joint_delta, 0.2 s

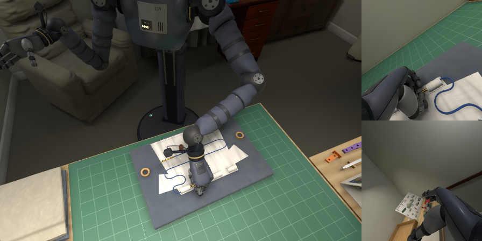R joints 8 16 20 142 11 -68 85, 511 -336 402, 89 41 -19, 43 -89 12, 96, tips 15 -12 123, 21 106 124, 4 106 125, -13 107 122, -28 104 102. L joints 46 43 -67 85 23 -68 90, 610 303 19, 6 -8 -99, -78 -62 0, 4, tips 17 -33 106, 18 -61 108, 7 -43 73, -10 -40 65, -22 -39 60. Torso joints 735. Base. Camera 906 328 817, -59 -16 -79, -26 97 0

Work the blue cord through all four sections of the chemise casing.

L503487500488497499499496t500496501i500504500m499500501r500500500l500500500 B500500500
